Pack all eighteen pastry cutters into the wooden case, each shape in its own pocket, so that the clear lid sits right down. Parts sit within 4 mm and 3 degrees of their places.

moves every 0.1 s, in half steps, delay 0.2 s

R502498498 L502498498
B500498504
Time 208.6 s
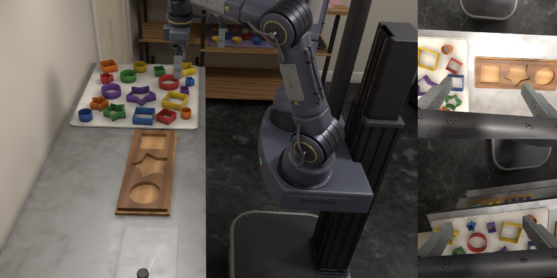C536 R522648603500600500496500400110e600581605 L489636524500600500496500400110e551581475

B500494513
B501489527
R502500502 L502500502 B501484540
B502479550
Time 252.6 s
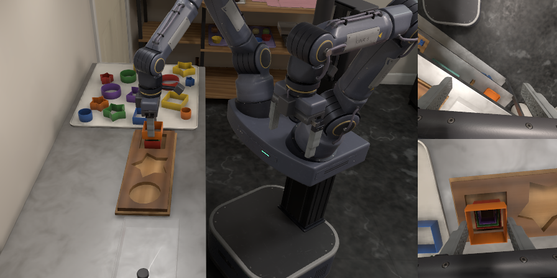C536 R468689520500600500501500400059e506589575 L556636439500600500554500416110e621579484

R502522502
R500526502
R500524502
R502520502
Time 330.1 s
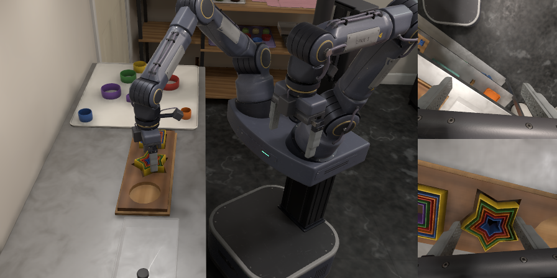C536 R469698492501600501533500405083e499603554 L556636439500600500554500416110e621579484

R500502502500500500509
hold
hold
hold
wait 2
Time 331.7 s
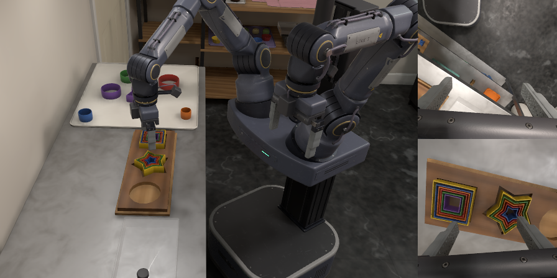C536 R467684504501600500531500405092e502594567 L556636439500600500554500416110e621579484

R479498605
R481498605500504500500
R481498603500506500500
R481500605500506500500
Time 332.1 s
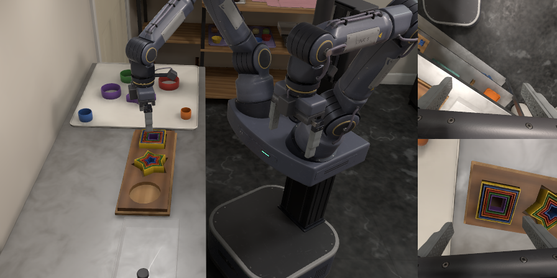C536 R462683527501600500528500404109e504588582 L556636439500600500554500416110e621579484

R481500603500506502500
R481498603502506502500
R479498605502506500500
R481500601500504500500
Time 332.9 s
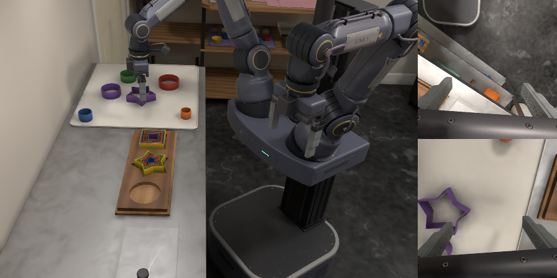C536 R453683571500600499520499402109e512584604 L556636439500600500554500416110e620579484

R490544557
R494540532
R499530514
R502516504
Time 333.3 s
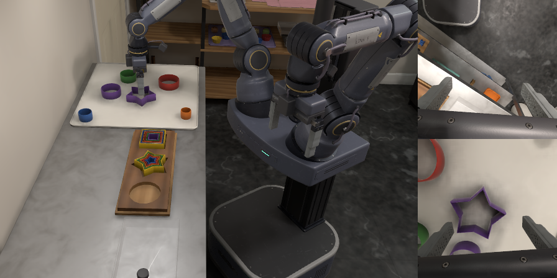C536 R450690588500600500518500402109e510585607 L556636439500600500554500416110e620579484

hold
hold
hold
hold
R502500500
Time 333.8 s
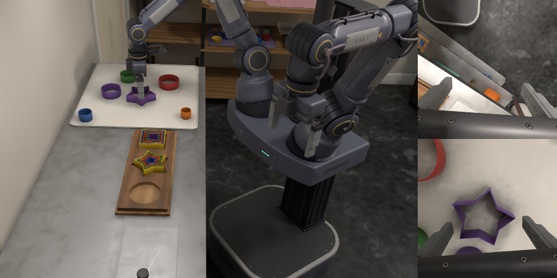C536 R449694590500600500518500402109e508587607 L556636439500600500554500416110e620579484

hold
hold
R502498500
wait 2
R502512500
R502526500
R500530500
R500526500
R502514500
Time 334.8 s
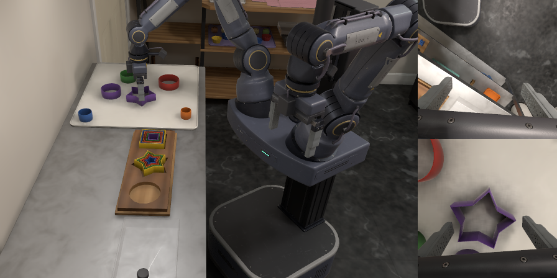C536 R449697590500600500518500402109e506587606 L556636439500600500554500416110e620579484

hold
hold
hold
R502498500500502502481
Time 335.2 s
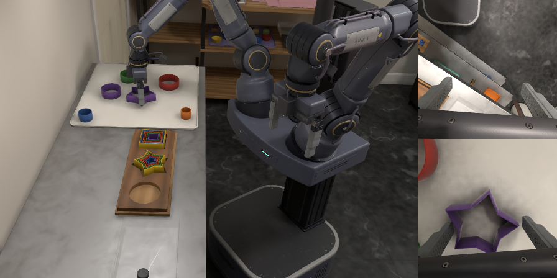C536 R449701590500600500518500402109e504589605 L556636439500600500554500416110e620579484

hold
R502498500500500500500
hold
hold
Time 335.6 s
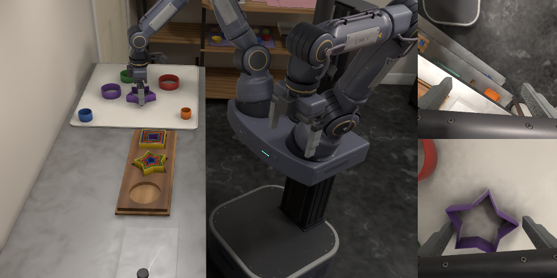C536 R449701590499600500517500401109e505588605 L556636439500600500554500416110e620579484

hold
hold
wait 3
R502482502
R502464500
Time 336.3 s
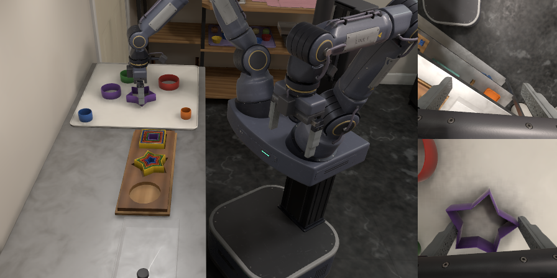C536 R449701590500600500517500402096e505588605 L556636439500600500554500416110e620579484

R502440494
R505428484500504500500
R509434453500506500500
R518454421500508500500
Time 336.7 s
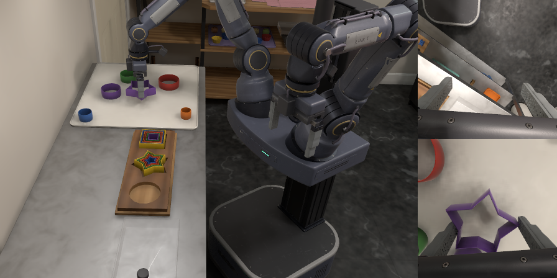C536 R449692589500600500517500401096e509586606 L556636439500600500554500416110e620579484

R521474401500512500500
R521488397498514500500
R521494393498514500500e480506467
R521498397500514500500
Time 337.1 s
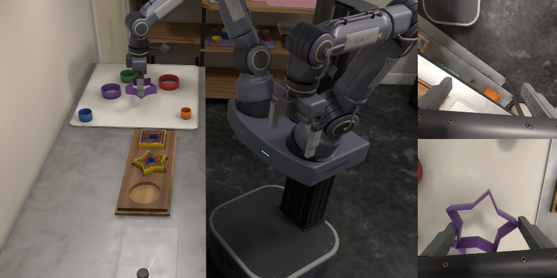C536 R453683571500600500509500400096e512584604 L556636439500600500554500416110e620579484

R521500397500516500500
R521498395498516500500
R523498393498516500500
R521498395498516500500
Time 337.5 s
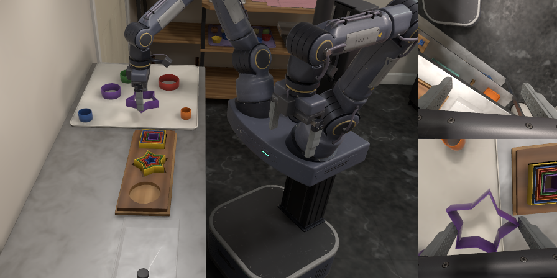C536 R457683548500600500498500400096e508585595 L556636439500600500554500416110e620579484

R521498395498516500500
R521498397500516500500
R521500397500516500500
R521500397498514500500
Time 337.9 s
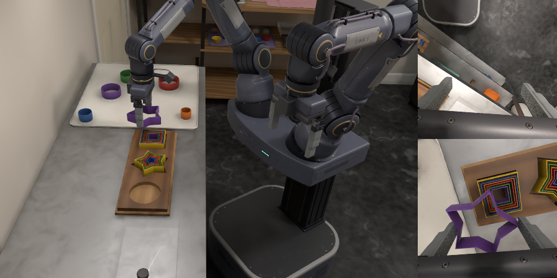C536 R462683525500600500485500401096e505588582 L556636439500600500554500416110e621579484

R521500397498512502500
R521504401500512502500
R520510409500510500500
R515516425498508500500
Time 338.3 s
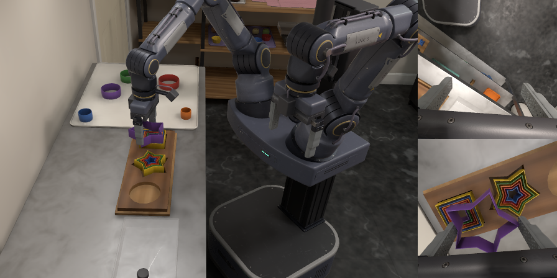C536 R466683503500600500475500403096e504593566 L556636439500600500554500416110e621579484

R509520451
R506520474498502500500
R503512492
R500504500
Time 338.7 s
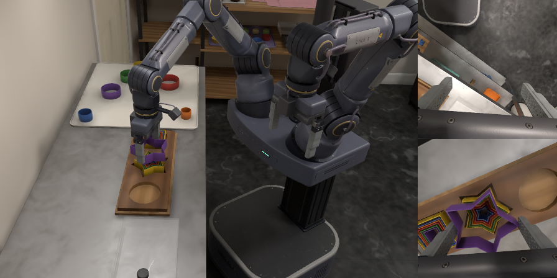C536 R469687488500600500470500404096e504599553 L556636439500600500554500416110e621579484

hold
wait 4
R500498504
hold
hold
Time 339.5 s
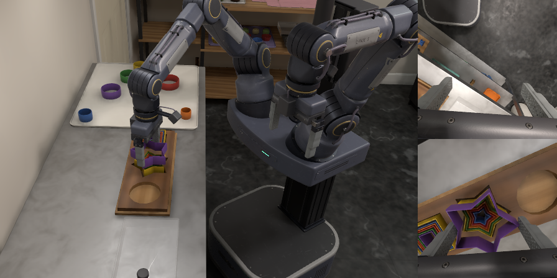C536 R469688488500600500470500405096e504600552 L556636439500600500554500416110e621579484

hold
R502506502
R502512504500502502500
R502518504
R502520502500500500500
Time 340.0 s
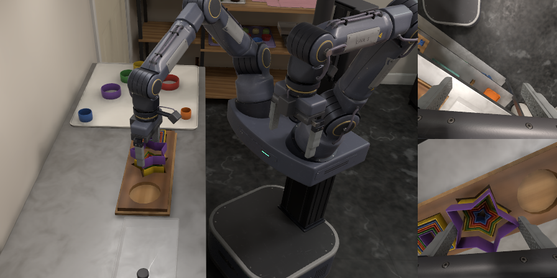C536 R469689488500600500470500405096e504601552 L556636439500600500554500416110e621579484

R502526502
R500526502
R500522502
R500518502
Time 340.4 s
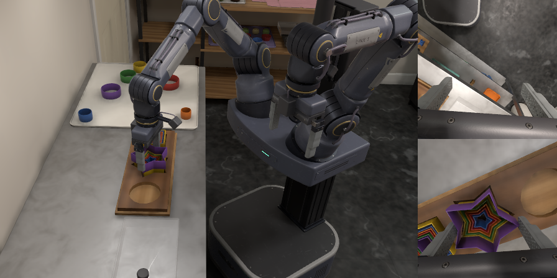C536 R469694488500600500470500405096e503602551 L556636439500600500554500416110e621579484

R502514502
R502510502
hold
R500500502
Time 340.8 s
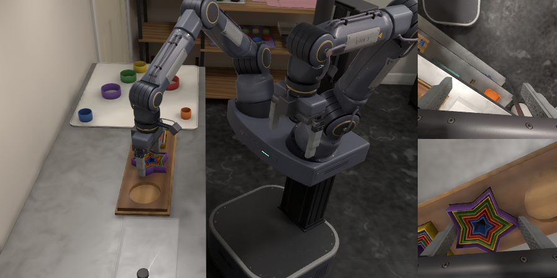C536 R469698488500600500470500405096e503603549 L556636439500600500554500416110e621579484

hold
hold
R500500502498500500510
R500500502498500500509
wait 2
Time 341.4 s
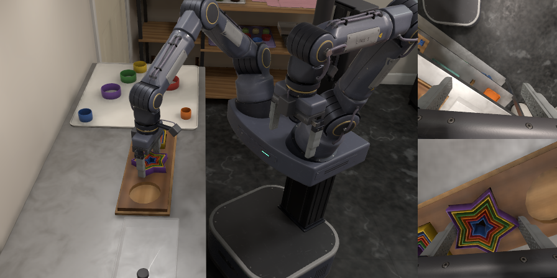C536 R469699488500600500469500405096e502604549 L556636439500600500554500416110e621579484

R502498502500500500500
hold
hold
hold
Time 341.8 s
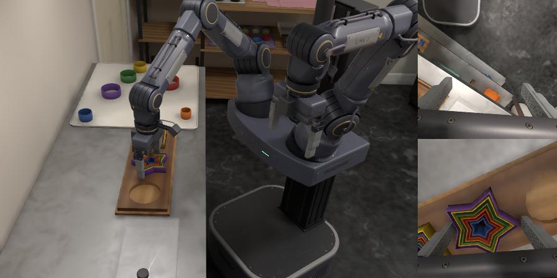C536 R469699488500600500469500405105e502604549 L556636439500600500554500416110e621579484

R500482502
R502462504
R507444515500498500500
R512436533500496500500
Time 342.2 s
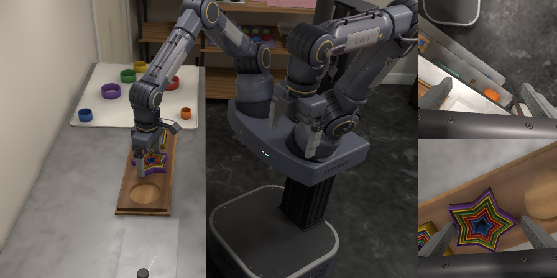C536 R469696488500600500469500405105e503603550 L556636439500600500554500416110e621579484

R520444562500492500500
R526460588500490500460e514448581
R529480600500490500460
R533490605500488500460
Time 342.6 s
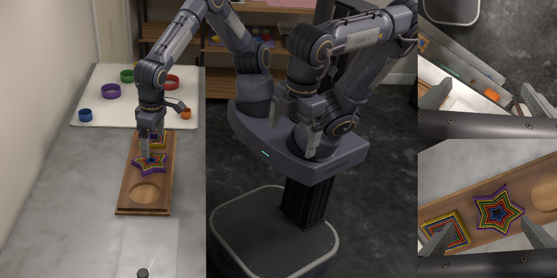C536 R472685497500600500474500404105e506595558 L556636439500600500554500416110e621579484

R533496605500486500460
R533498603500486500467
R533500605502486498500
R533500603502486498500
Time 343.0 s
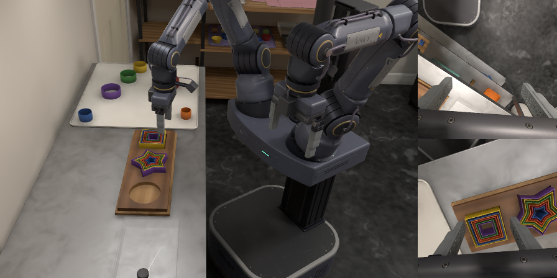C536 R479683520499600499483499401065e511585577 L556636439500600500554500416110e620579484

R533500603502488500500
R531502602500488500500
R533508603500488500500
R531518600502488500500
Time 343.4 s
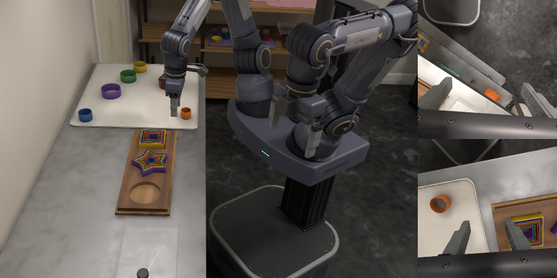C536 R486683542499600500493499400052e518580595 L556636439500600500554500416110e620579484

R526532582502490498500
R520544558500494498500
R512542535500496500500
R505532516
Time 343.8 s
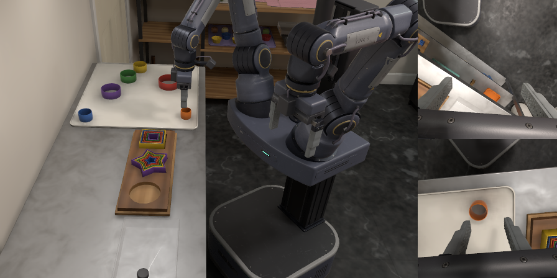C536 R492688561500600499501499400052e527579609 L556636439500600500554500416110e620579484

R502518504
hold
hold
hold
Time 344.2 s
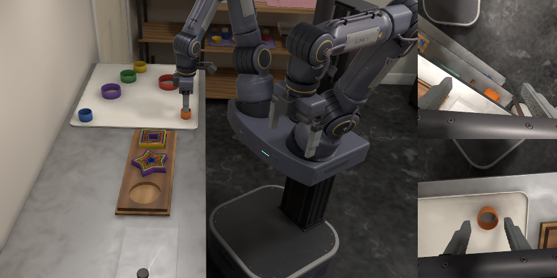C536 R493695564500600499502499400052e525579608 L556636439500600500554500416110e620579484

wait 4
R500514498
R500528498
R502530500
R502524502
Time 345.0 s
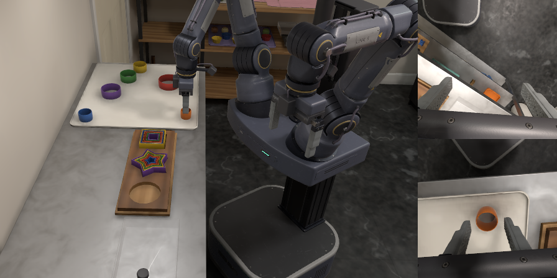C536 R492697563500600500502500400052e524579607 L556636439500600500554500416110e620579484

R502514502
hold
hold
R502498502500500500479
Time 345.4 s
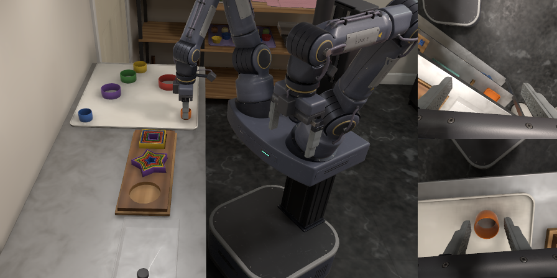C536 R492701563500600500502500400052e520580603 L556636439500600500554500416110e620579484

hold
hold
hold
hold
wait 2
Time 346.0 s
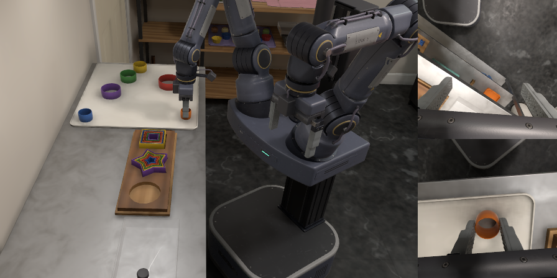C536 R492701564500600500502500400037e520580603 L556636439500600500554500416110e620579484

hold
R502482500
R500462500
R500438494
R497428482
R489438451
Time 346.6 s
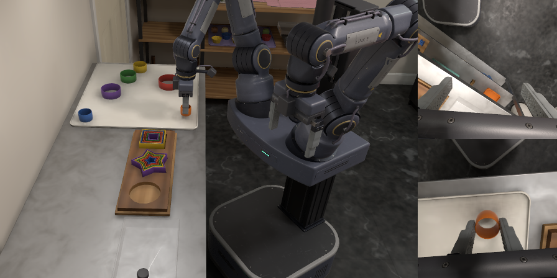C536 R492696563500600500502500400037e523580606 L556636439500600500554500416110e620579484

R482456419
R477474400
R477488394
R477496394
